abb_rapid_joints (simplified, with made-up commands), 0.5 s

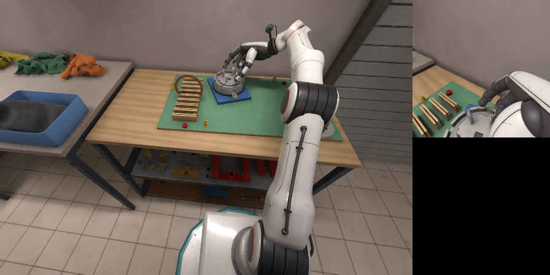R joints 10 47 48 25 91 -55, 787 107 878, -30 60 -74, 91 41 -3, 66, tips 20 7 176, 30 127 177, 9 62 105, -14 57 94, -30 55 85. Torso joints 253. Base. Head 5 52. Camera 18 163 1313, 62 6 -78, 9 -100 0
MoveAbsJ [9.7,46.5,48.2,25.3,91.1,-54.6], v10, fine, tool0;
g_MoveTo 66.3;
Set_thumb [20.2,7.0,176.2];
Set_index [30.4,127.3,177.3];
Set_middle [9.0,62.0,105.2];
Set_ring [-13.8,57.2,94.1];
Set_little [-30.4,55.3,84.6];
Set_torso [253.1];
Set_base [0.0,0.0,0.0];
Set_head [5.3,51.6];

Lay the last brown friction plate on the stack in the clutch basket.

MoveAbsJ [9.7,47.8,39.2,21.5,97.4,-51.0], v100, fine, tool0;
g_MoveTo 66.6;
Set_thumb [20.2,7.3,176.0];
Set_index [30.4,127.4,177.2];
Set_middle [9.1,62.0,105.3];
Set_ring [-13.8,57.3,94.2];
Set_little [-30.2,55.2,84.7];
